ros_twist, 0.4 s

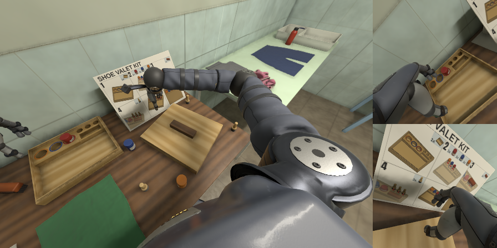R 598 -152 153, 0 0 -100, 99 -17 0, 55, tips 15 12 124, 24 82 125, 6 82 125, -10 40 66, -22 39 59. L 543 293 247, 0 0 -100, -100 0 0, 73, tips 15 -3 124, 24 -91 125, 6 -91 125, -10 -40 66, -21 -40 59. Base. Head -32 52. Camera 114 -41 584, 52 -32 -79, -53 -85 0

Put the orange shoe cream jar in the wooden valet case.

right_twist: {linear: {x: 0.001, y: 0.003, z: 0.001}, angular: {x: 0.00, y: 0.00, z: 0.00}}
right_gripper: {position: 0.055}
right_thumb: {thumb_x: 0.000, thumb_y: 0.000, thumb_z: 0.000}
right_index: {index_x: 0.000, index_y: 0.000, index_z: 0.000}
right_middle: {middle_x: 0.000, middle_y: 0.000, middle_z: 0.000}
right_ring: {ring_x: 0.000, ring_y: 0.000, ring_z: 0.000}
right_little: {little_x: 0.000, little_y: 0.000, little_z: 0.000}
left_twist: {linear: {x: -0.001, y: 0.002, z: 0.000}, angular: {x: 0.00, y: 0.00, z: 0.00}}
left_gripper: {position: 0.073}
left_thumb: {thumb_x: 0.000, thumb_y: 0.000, thumb_z: 0.000}
left_index: {index_x: 0.000, index_y: 0.000, index_z: 0.000}
left_middle: {middle_x: 0.000, middle_y: 0.000, middle_z: 0.000}
left_ring: {ring_x: 0.000, ring_y: 0.000, ring_z: 0.000}
left_little: {little_x: 0.000, little_y: 0.000, little_z: 0.000}
cmd_vel: {linear: {x: 0.000, y: 0.000}, angular: {z: -0.037}}
head: {pan: 0.00, tilt: 0.00}
